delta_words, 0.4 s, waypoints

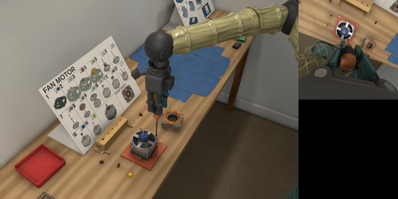R 31 683 717, 0 100 1, 42 -1 91, 27. Camera 921, 0 68 74, 100 0 0

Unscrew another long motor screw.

R up 10 cw 6 close 26
